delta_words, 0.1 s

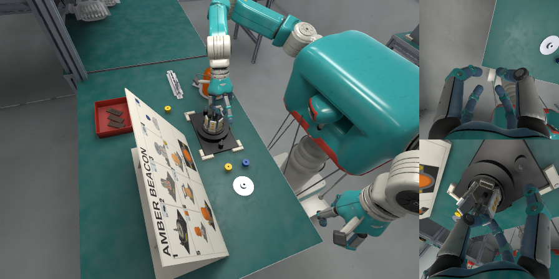R 82 557 528, 13 92 -37, 94 1 35, 0, tips 0 -7 122, 76 0 121, 0 6 122, -76 0 122. L 309 466 126, 1 100 0, -98 1 18, 36, tips 0 25 123, 25 0 123, 0 -25 123, -25 0 123. Camera 1398, 6 81 59, 100 -7 0

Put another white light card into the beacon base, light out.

R down 5t500511494i500500500m500487493r500500500 L close 1i500500500m500500500r500500500
